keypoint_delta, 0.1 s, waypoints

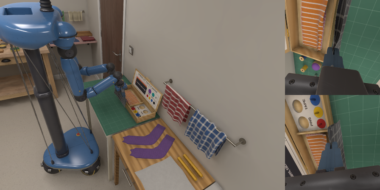R -75 920 1193, 23 96 13, -84 27 -47, 2. L -153 919 1329, 23 96 14, -84 27 -48, 3. Base. Camera 1108, 6 60 80, 99 -10 0

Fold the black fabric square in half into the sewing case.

R515492536500499499508497504 L514492535501501501508498505 B501501500
